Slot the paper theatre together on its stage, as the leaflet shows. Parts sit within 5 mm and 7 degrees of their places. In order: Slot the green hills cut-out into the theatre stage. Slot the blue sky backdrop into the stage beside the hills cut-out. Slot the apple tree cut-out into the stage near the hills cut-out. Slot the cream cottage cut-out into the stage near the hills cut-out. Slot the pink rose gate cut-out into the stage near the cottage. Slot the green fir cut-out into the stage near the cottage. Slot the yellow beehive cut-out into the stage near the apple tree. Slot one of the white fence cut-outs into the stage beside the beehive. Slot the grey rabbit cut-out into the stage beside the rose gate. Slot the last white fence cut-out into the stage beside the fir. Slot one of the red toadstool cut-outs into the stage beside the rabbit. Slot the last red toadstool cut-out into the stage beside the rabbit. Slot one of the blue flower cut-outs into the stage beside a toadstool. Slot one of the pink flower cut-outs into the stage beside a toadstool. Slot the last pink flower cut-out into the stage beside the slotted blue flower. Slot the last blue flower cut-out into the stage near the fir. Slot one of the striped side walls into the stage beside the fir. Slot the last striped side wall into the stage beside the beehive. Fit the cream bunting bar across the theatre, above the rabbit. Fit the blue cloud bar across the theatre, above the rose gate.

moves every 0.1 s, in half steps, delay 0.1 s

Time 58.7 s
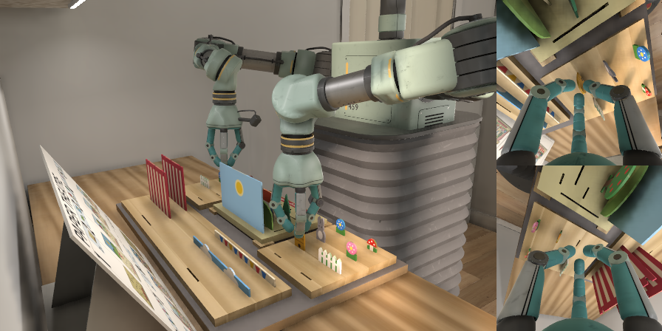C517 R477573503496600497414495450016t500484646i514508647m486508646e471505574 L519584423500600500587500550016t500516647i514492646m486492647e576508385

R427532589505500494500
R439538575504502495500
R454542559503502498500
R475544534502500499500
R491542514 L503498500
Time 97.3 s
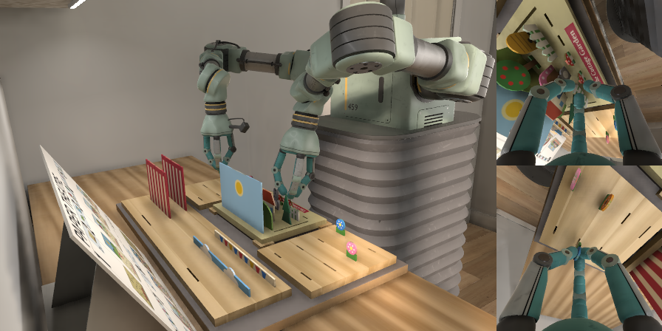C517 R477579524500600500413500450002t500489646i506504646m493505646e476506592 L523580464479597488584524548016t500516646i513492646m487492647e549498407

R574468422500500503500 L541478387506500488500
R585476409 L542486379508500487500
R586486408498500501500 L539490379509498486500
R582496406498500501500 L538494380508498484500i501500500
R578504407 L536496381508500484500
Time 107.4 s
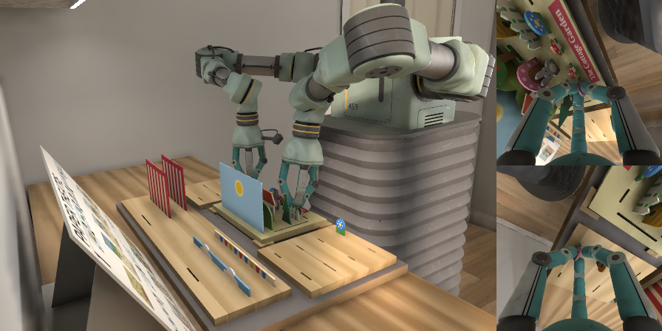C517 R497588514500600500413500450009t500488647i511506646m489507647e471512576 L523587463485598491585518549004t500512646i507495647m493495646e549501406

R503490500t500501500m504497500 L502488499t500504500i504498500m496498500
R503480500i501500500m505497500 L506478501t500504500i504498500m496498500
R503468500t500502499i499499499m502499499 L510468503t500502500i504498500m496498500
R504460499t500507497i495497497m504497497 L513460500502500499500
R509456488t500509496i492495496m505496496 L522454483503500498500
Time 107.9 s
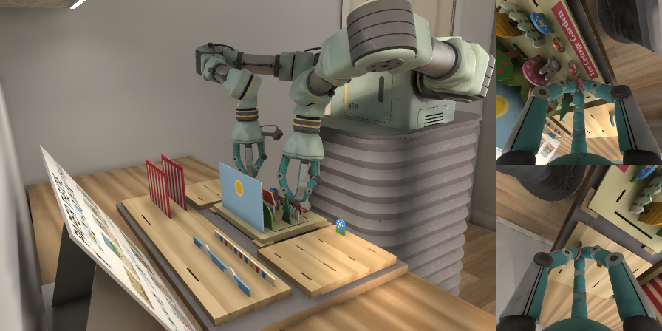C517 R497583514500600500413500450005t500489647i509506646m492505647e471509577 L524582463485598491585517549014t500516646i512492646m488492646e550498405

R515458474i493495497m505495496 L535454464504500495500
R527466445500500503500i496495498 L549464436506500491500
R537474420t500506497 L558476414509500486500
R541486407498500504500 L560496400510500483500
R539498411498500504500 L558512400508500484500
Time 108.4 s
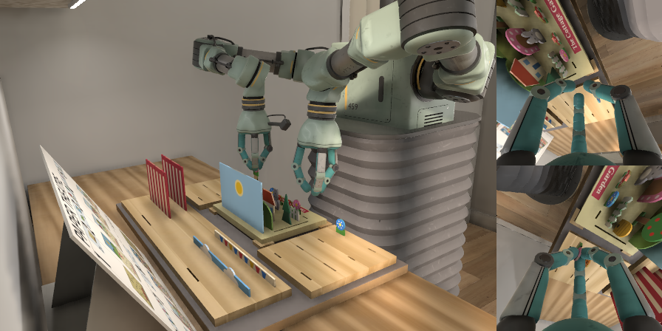C517 R503576500498600499413498450003t500490647i507505646m493505646e470504561 L535575448493600497586507550015t500516646i513492646m487492646e570494391

R528508434 L546530421506500488500
R521514457 L531538447504500492500
R510516480 L516542475
R504516495 L505540494
Ri497495497m503494497 L501532502
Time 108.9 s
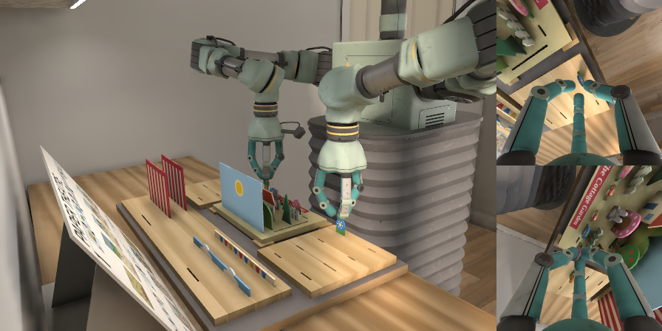C517 R507580490497600499413497450002t500490647i507505646m493505646e471506548 L542584435500600501587500550015t500516646i513492646m487492646e582501383

L500524503
L502512503
hold
hold
hold
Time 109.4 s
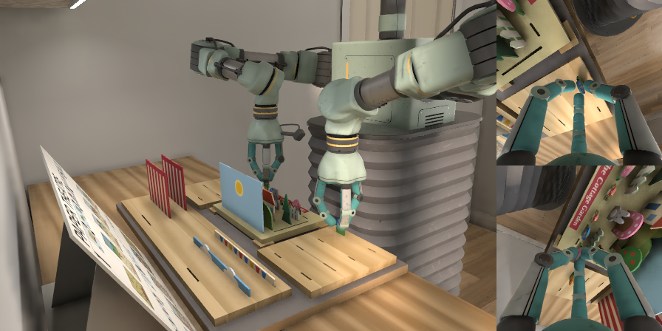C517 R507580490497600499413497450002t500490647i507505646m493505646e471507548 L542588436500600500587500550015t500516646i513492646m487492646e581503383

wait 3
R501498504 L500496503
hold
Rt500507497i498495498m503495498
hold
R501498502
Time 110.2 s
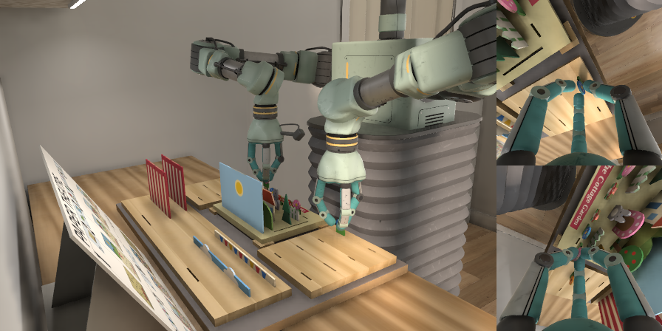C517 R507580490497600499413497450003t500490647i507505646m493505646e471507548 L542588436500600500586500550015t500516646i513492646m487492646e581503383

hold
R502504503
R507510502
R508514504
R505514504
R501512504
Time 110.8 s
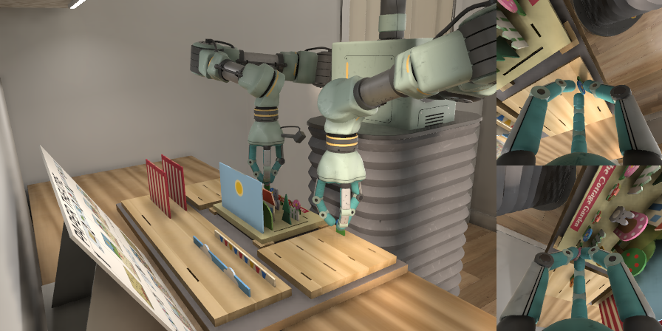C517 R507582491497600498413497450003t500490647i508505646m493505646e470508548 L542588436500600500587500550015t500516646i513492646m487492646e581503383

R500508503
R500508503498500504500
R501510502494498512500
R501512502490498517500
R503512500489500518500
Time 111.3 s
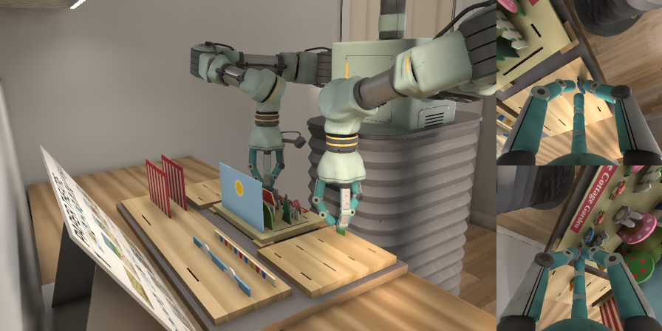C517 R507585491493600496414492450003t500490647i508505646m493505646e470509547 L542588436500600500586500550015t500516646i513492646m487492646e581503383

R503508500491500514500
R501504502
hold
hold
R501500502
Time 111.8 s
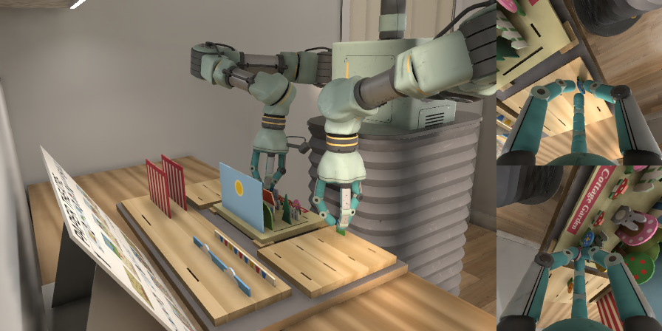C517 R507587491485599491415483450003t500490647i508505646m493505646e471510545 L542588436500600500586500550015t500516646i513492646m487492646e581503383

Rt500506497i499496499m502496498 Lt500496500i497502500m502502500
Rt500502499i500499499m501499499 L501500504t500495500m503503500
R501498502t500499500i501500500m499500500 L501502504i496503500
R498498501t500498500i502501500m498501500 Lt500495500i496503500m504502500
R498496501t500496500i503501500m497501500 L502498503t500499500i496503500m504502500
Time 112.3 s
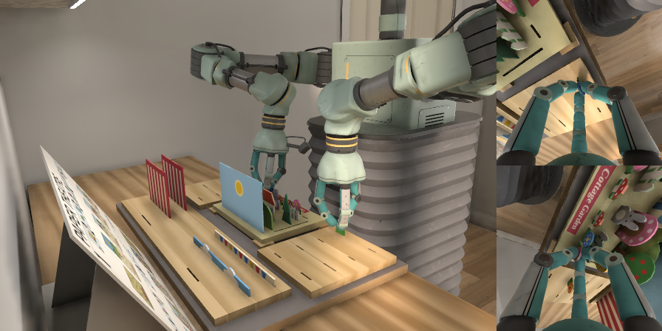C517 R507587490485599492415483450005t500488647i508506646m492506646e471510546 L542588436500600500587500550007t500511647i510494647m490494646e580503383

R501488502t500496500i504502500m495502500 L502490503t500501500i496503500m499500500
R504478502t500496500 L501480502i495503500m499500500
R506468505 L501468502t500496498i498502498m503502498
R502458506t500499499 L501460504t500492497i495504496m508504497
R485448506502500499500m499500500 L496454511t500491496m508505496
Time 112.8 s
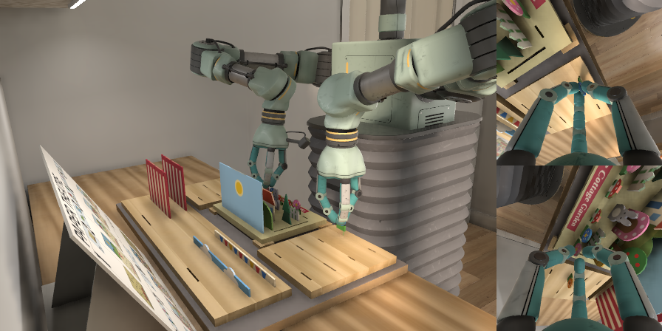C517 R507582491485599491415483450014t500484647i512508646m488508646e471506547 L541583436499600500586500550003t500511646i507496647m492495646e582500384

R458444504502500496500t500501500i501500501 L485456524t500493497m506504497
R428442504502502493500 L466462548498500501500i495504496m504505497
R405442503504502492500 L450472570497500502500
R392444503506500491500 L443486580
R388446501507500490500 L449500578500500503500
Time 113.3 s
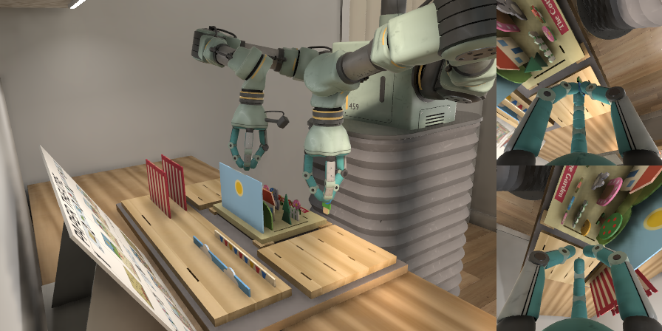C517 R490569491490599495414489450015t500485647i513508647m487508646e472497559 L533576447498600499587502550002t500510646i506496646m493495646e569495392

R389450498506500488500 L463512560500500503500
R389454495506500488500 L474516539
R389460498506500491500 L489516518i496505497m504505497
R387466499507500492500 L498516507
R391480501505500494500 L503510500
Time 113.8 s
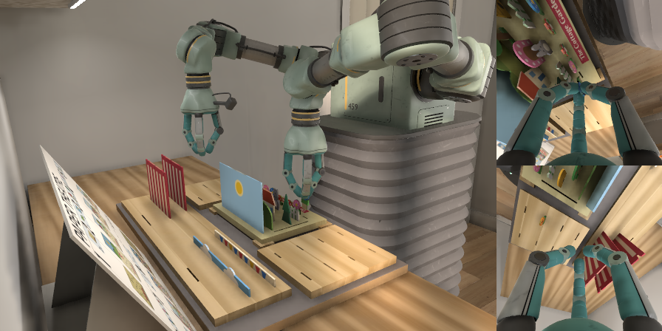C517 R463559491500600500413500450015t500485647i513508647m487508646e473493561 L526580456497600498587503550002t500510646i506496646m493495646e558498398

R401494501504498495500
R430514503502498496500
R457530502503500498500
R484542502
R496544501
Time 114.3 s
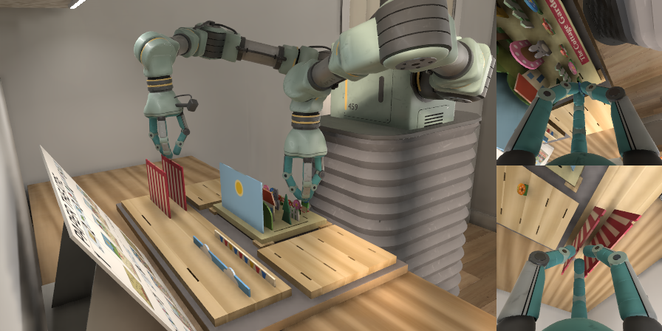C517 R447563491504600503413505450015t500485647i513508647m487508646e472496555 L527580456497600498587503550002t500510646i506496646m493495646e558498398

R501536502
R503526500 Li497505498m503506497
R503512500
hold
hold
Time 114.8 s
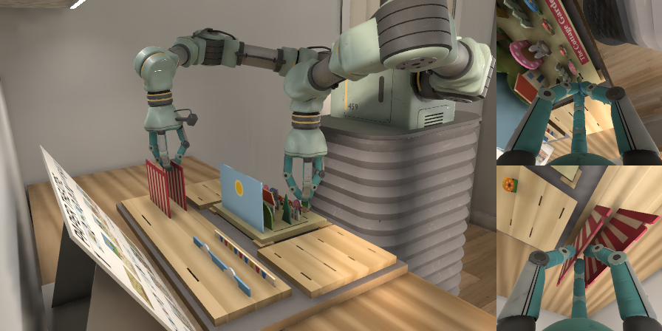C517 R447569491504600503413505450015t500485647i513508647m487508646e471500555 L527580456497600498587503550002t500511647i507496646m493496646e558498398

hold
hold
hold
R504496499
hold
L504498499
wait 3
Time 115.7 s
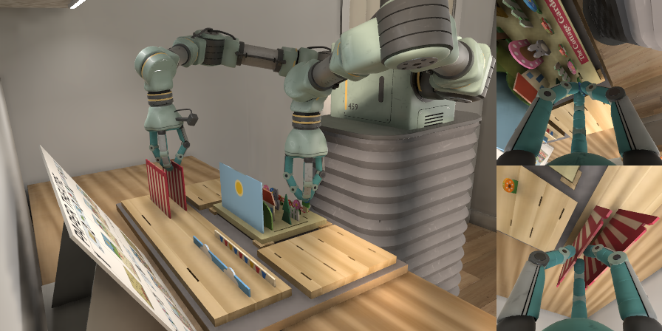C517 R447569491504600503413505450015t500485647i513508647m487508646e471500554 L527580456497600498587503550002t500511647i507496646m493496646e558498398

L502506503
L504514505
L504516505
L503512500
L502508499
L502508499500500503500
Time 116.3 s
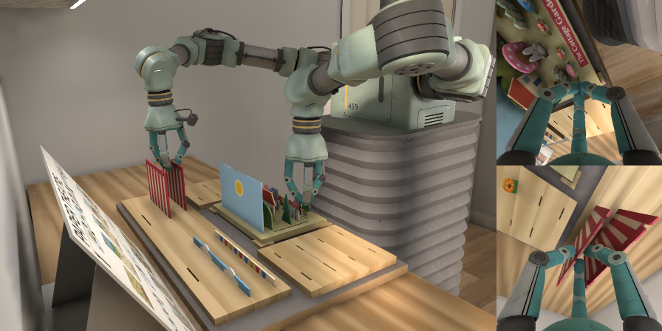C517 R447569491504600503413505450015t500485647i513508647m487508646e471500554 L527583456497600498587503550002t500511647i507496646m493496646e557500398

L503510500496500508500
L504512502492500513500
L504512502490500517500
L504512502490500517500
L504508502494500512500
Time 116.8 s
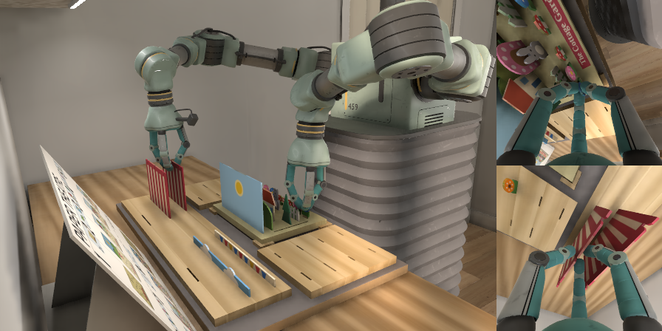C517 R447569491504600503413505450015t500485647i513508647m487508646e471500554 L527586456489599494586513550002t500511647i507496646m493496646e555501399

L504504502496500505500
L503500500i494504496m506504497
hold
hold
R504500502t500506500i495497500m504498500 Lt500496498i496504497m504504497
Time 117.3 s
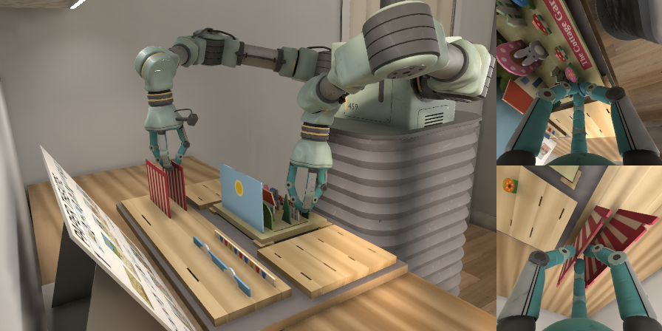C517 R447569491504600503413505450015t500485647i513508647m487508646e471500554 L527587456485598491585517549002t500510646i506495646m493495646e555501400

L502498499t500500499i500501499m500501499
R504500502t500506499m504498500 Lt500504500i505498500m495498500
Rt500502499i495497499m504497500 L502496499t500505501i507497501m494498501
Rt500500499i499499499m504497500 L503488500t500505501i507497501m493497501
Rm505497499 L504478502i504499501m496498501
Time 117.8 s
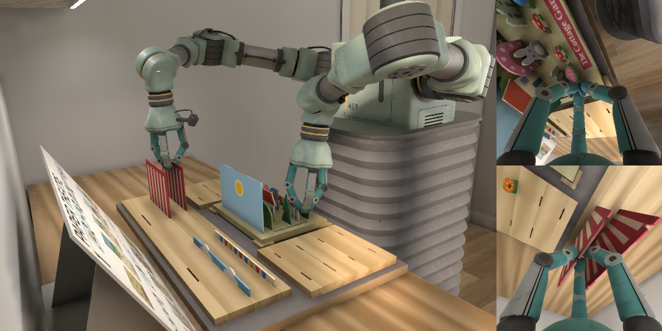C517 R447569491504600503413505450006t500489647i509506647m491506647e471500555 L527587456485599491585517549011t500514647i511493646m489493646e555501400

R503490500t500502499i498498499m502498499 L507468502t500501500m499499500
R503482500t500509496i490494494m508495494 L507460500
R503472500t500515492i483490489m515490489 L506450481502500499500
R504464499t500518490i479487485m520487485 L502446456
R504452499 L498452424502500496500
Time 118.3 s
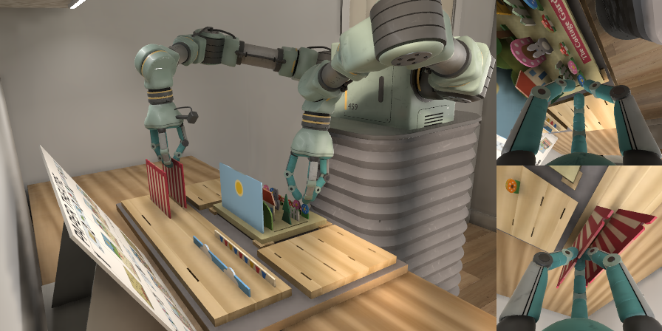C517 R447566491504600503413505450000t500490646i505504645m495504645e472498555 L527578454485599492585517549016t500516647i514492647m486492646e561494397

R509440496500502500500m518488486 L497462402502500493500
R524424489500510500500 L494468388504500492500
R542412479500518500500 L494470385504500492500
R562410466500528500500 L493474383504500492500
R576418458500534500500 L494476385504500492500
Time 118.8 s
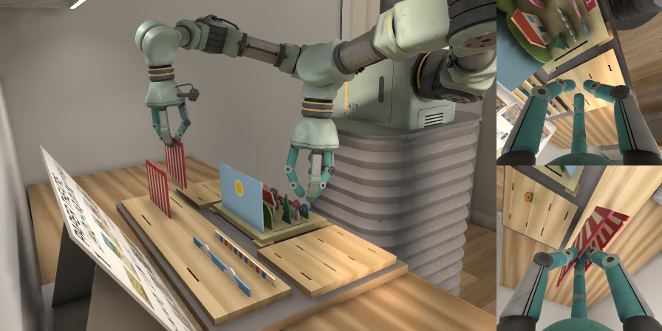C517 R452550488504600502410504457000t500490646i505504645m495504645e475487553 L526570430491599495586510550016t500516647i514492647m486492646e582491386

R583428453500538500500 L493478383504500492500
R583438451500540500500e517474462 L493478383504500492500
R579446449500540500500 L494482388504502492500
R575452449500542500500 L495484396502502493500
R571458447500542500500 L497486415
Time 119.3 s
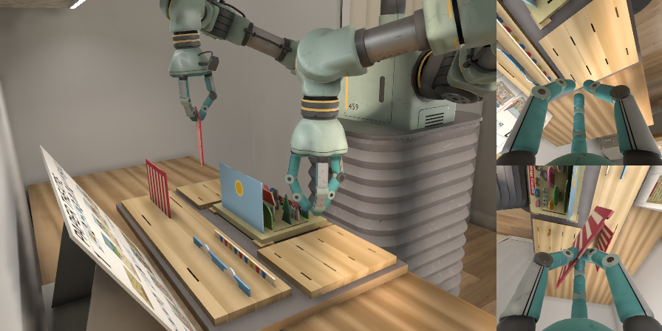C517 R471535476504600501401504487000t500490646i505504645m495504645e480480545 L525566403498600500587502550016t500516647i514492647m486492646e592492383

R569462446500542500500 L498488437500500497500
R568468444499540498500 L499490458499500498500
R567470445499542498500 L500492470
R567476445499542498500 L501494484
R568478447500542500500
